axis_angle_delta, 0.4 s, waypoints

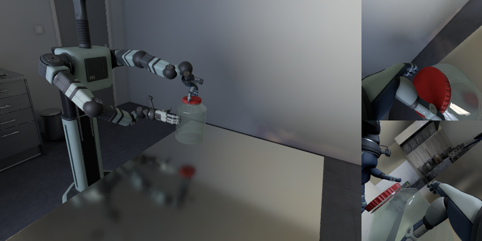R 572 144 967, 58 82 0, 82 -58 0, 81, tips 13 -31 89, 18 110 89, 3 110 91, -11 111 88. L 624 219 1041, 0 0 -100, 18 -98 0, 81, tips 13 23 96, 17 -100 97, 3 -102 97, -11 -103 94. Camera 1171 -786 1410, -48 78 -40, 84 54 3

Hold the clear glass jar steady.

right position: 1.2 2.3 0.0; rotation: -0.66 0.75 0.09 0.1; thumb: 0.0 0.0 0.0; middle: 0.0 -0.1 0.0
left position: -0.1 0.1 -0.7; thumb: 0.0 0.3 -0.2; index: 0.1 0.7 0.5; middle: 0.0 0.7 0.5; ring: 0.0 0.9 0.6
